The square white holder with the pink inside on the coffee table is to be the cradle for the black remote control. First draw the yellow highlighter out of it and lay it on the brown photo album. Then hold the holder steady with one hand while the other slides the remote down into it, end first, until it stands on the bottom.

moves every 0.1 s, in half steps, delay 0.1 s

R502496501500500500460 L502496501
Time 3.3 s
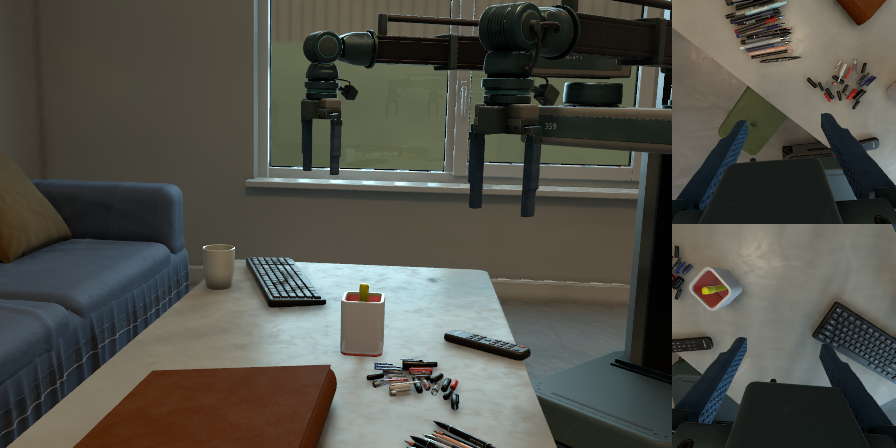C510 R493541627500600500438500579080e516478636 L557541504500600500438500578080e577478520

R506496495499504504460 L502496507499502504500
R514496485501510511460 L505496516499506512500
R530492465503520522500 L512492537496512522500
R547488443502532534500 L519486557493520535500
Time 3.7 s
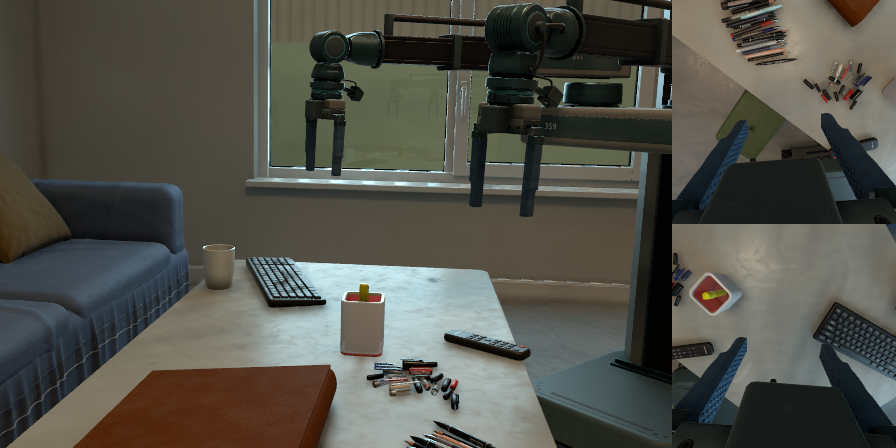C510 R495541625495600501442496582079e519478635 L558541507495600499440498580080e579478522

R559478430499538544465 L523478571489526544500
R561470428496540548500 L524470574486526547500
R561464428493540548500 L521462574483524545500
R562458426489540547500 L521454574483524545500
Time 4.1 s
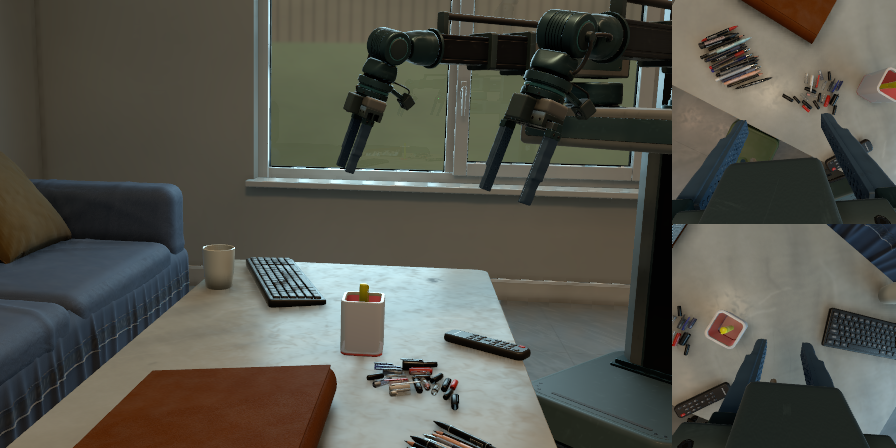C510 R506537611465593506470483594037e546478622 L562537521464593494458489590080e601478538

R562450426486538547500 L524446574481524544500
R561442428483536548500 L524440574480522543500
R557440433480532545500 L522438570479520540500
R552442439481528541500 L522438563479516537500
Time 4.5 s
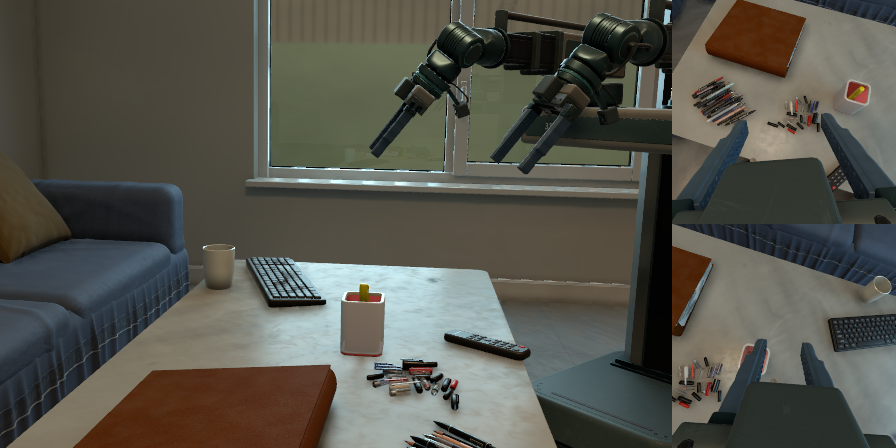C510 R519526595437577511502488599037e573478608 L567526537436576490477492597080e624478557

R540454455484520531500 L516450548484512528500
R526468470490512520500 L510464533488508519500
R514480485494506511500 L505480516
L504490508498502503500
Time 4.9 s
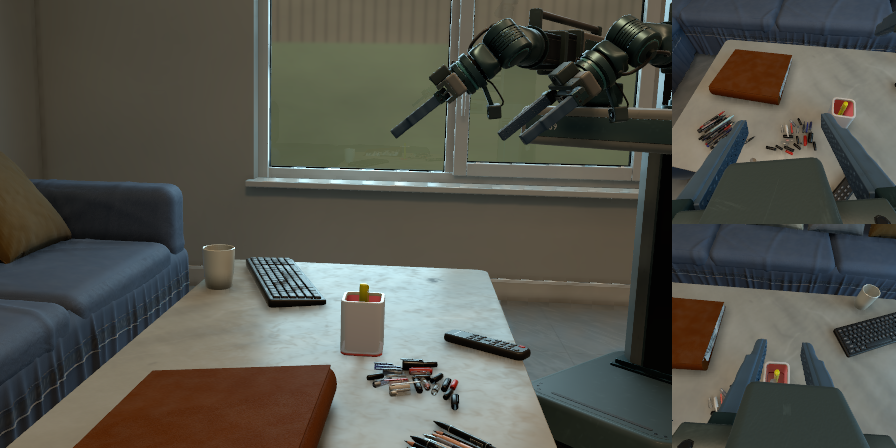C510 R527518586424564513516499599037e588478599 L570517546422562488485500599080e637478568

hold
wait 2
R502500501 L502500501
R502506501e500508500 L502506501e498508499
R502516501e500520500 L500516500e500520500
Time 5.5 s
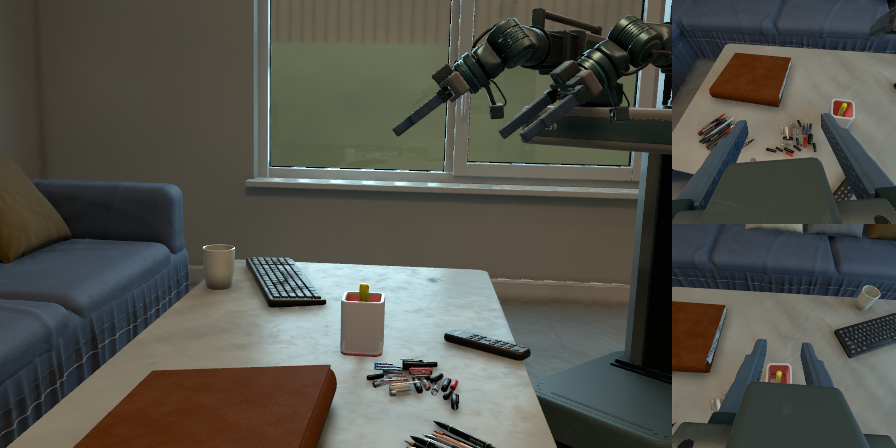C510 R527518586424563513517500599037e589478598 L570517546422562488486500599080e638478569

R500526503e500530500 L500526500e500530500
R500534503e500538500 L502536501e500538500
R502544501e498542499 L502544501e500542500
R502552501e496546499 L502550501e497546500
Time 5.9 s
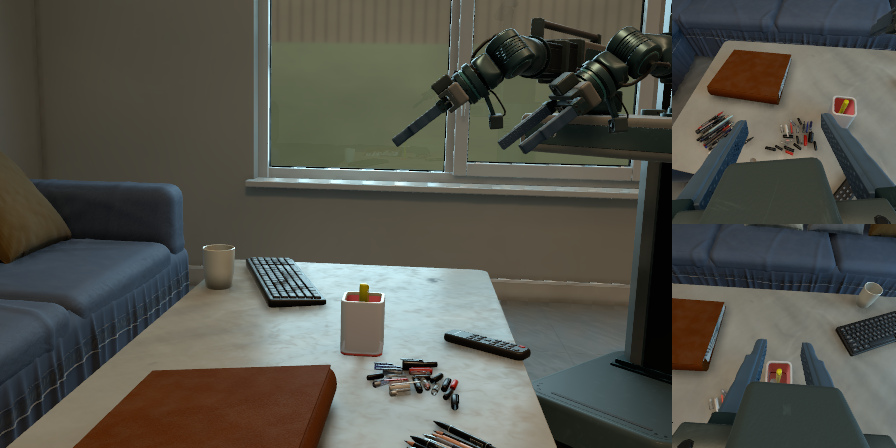C510 R527523586424563513517500599037e589483598 L570522546422562489486500599080e638483569

R500554500e496546499 L502554501e496546499
R500552500e496544499 L502552501e496544499
R502550501e497544500 L502552501e497544500
R502548501e500544500 L502550501e497544500
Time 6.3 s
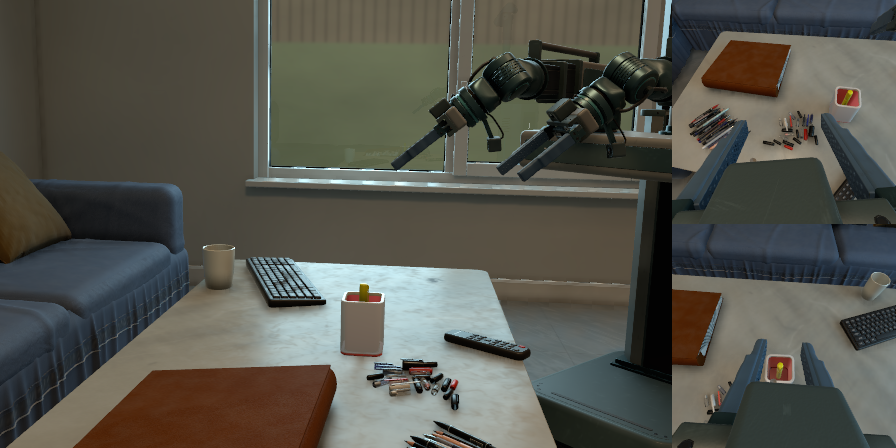C510 R527534586425564513517500599037e588494598 L570533546423563489486500599080e638494569

R502548501e500544500 L500548503e500544500
R502548501e500546500 L502546501e500546500
R502548501e500546500 L502546501e500546500
R502546501e500544500 L502548501e500544500
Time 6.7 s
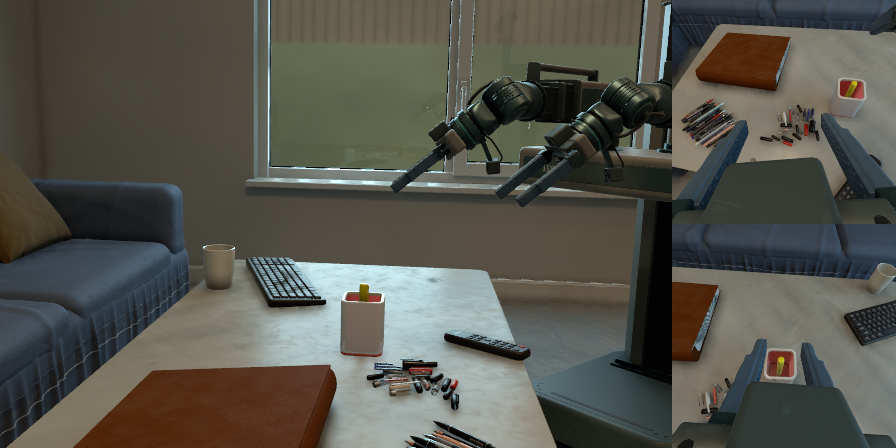C510 R527544586425565513517500599037e588504598 L570543546423563489486500599080e638504569

R502550501e498544499 L500552500e497544500
R502550501e497544500 L500550500e498544499
R500550500e498544499 L502548501e500544500
R500548500e498546499 L502548501e502546501
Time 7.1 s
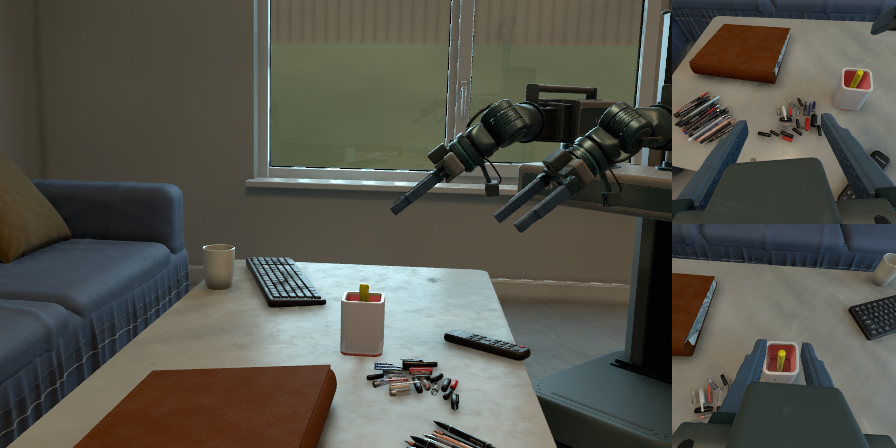C510 R527554586425565513517500599037e588514598 L570553546423563489486500599080e637514569

R502546501e500546500 L502546501e500546500
R502548501e500544500 L502548501e500544500
R502548501e500546500 L502548501e500546500
R500550503e497546500 L500550500e497546500
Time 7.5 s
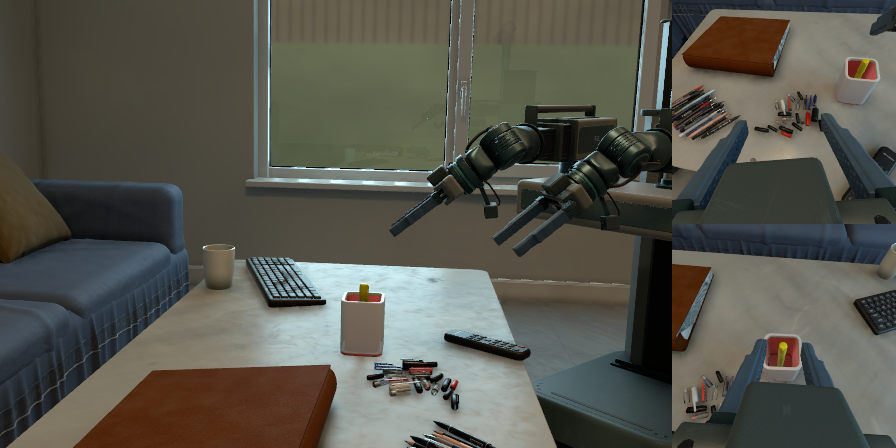C510 R527564586425564513517500599037e588524598 L570563546423563489486500599080e638524569

R500548503e499544502 L502548501e497544500
R500548500e498544499 L502548501e500544500
R500548500e500546497 L502548501e500546500
R502544501e501544498 L500544500e500544500
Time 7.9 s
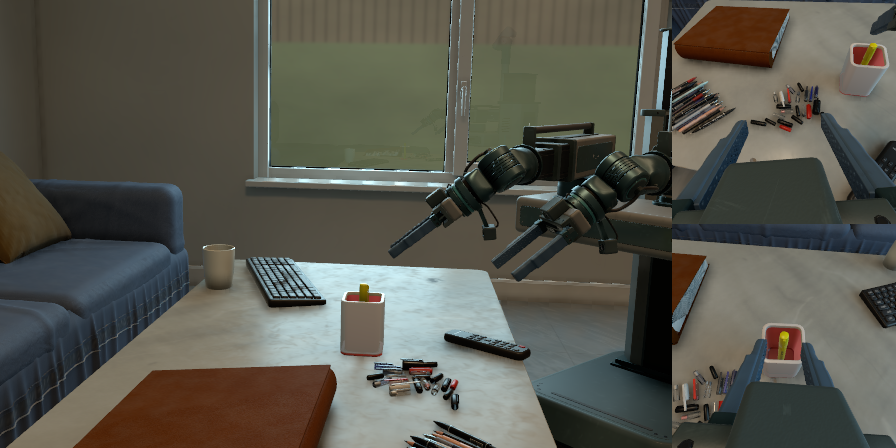C510 R527574586425565513517500599037e588534598 L570573546423563489486500599080e638534569

R502534501e506544499 L502534501e504544501
R502524501e504532498 L502524501e504532501
R502512501e501518498 L502512501e502518501
L499502502
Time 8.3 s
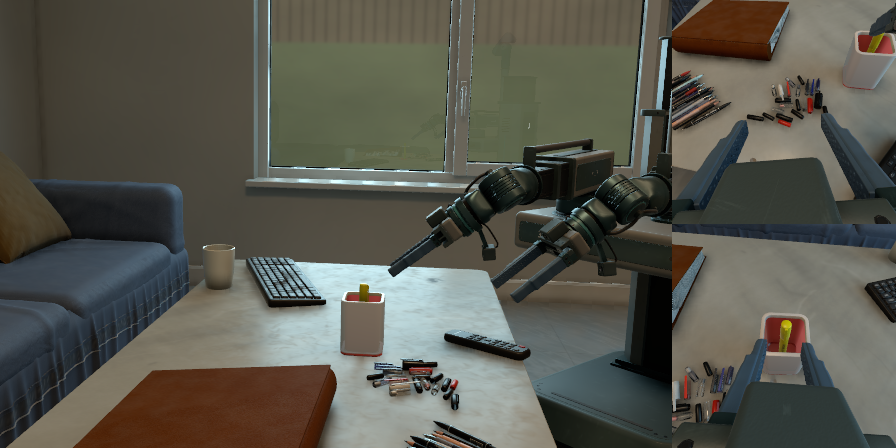C510 R527582586424563513517500599037e589542598 L570581546422562489486500599080e638542569

hold
hold
hold
R493502502500500497500
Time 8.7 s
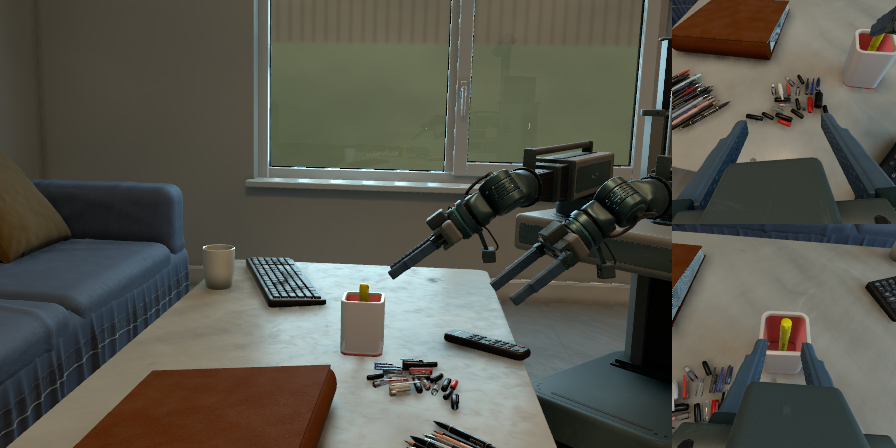C510 R527583586424563513517500599037e589543598 L570582546422562489486500599080e638543569

R486508505498500493500
R474520508497500488500
R463528509496500482500
R459532511496500479500
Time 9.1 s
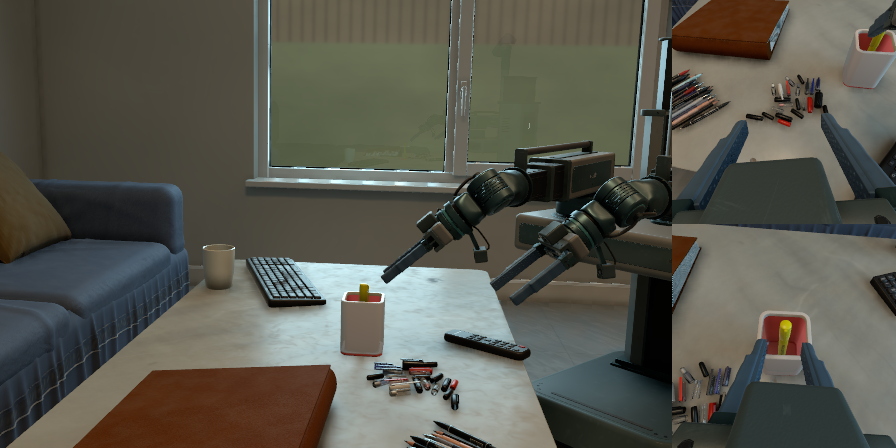C510 R523586587428568512517500599037e584543599 L570582546422562489486500599080e638543569

R461532511497500478500
R465528509496500479500
R470522507496500482500
R481514505497500488500
